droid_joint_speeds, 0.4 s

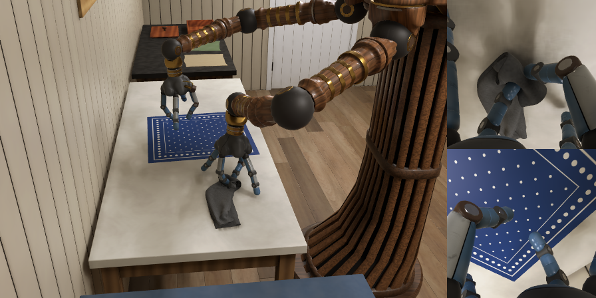R joints 31 78 -93 78 83 -87 49, 765 -154 918, -9 0 -100, 100 -4 -9, 40, tips 0 -29 179, 146 0 157, 0 30 179, -146 0 157. L joints 46 80 -116 117 60 -77 129, 567 194 821, 10 12 -99, -64 -75 -15, 15, tips 0 18 175, 124 0 174, 0 -16 174, -123 0 174. Torso joints 365. Base. Camera 588 1584 1689, 0 -88 -47, -100 0 0

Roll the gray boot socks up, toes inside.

[0.00, 0.00, 0.00, 0.00, 0.00, 0.00, 0.00, 0.79, 0.000, 0.000, 0.000, 0.000, 0.000, 0.000, 0.000, 0.000, 0.000, 0.000, 0.000, 0.000, 0.29, 0.02, 0.29, -0.22, 0.73, 0.15, -0.67, 0.95, 0.000, -0.003, 0.002, 0.000, 0.000, 0.000, 0.000, 0.003, 0.001, 0.012, 0.000, 0.005, 0.000, 0.000, 0.000, 0.000]
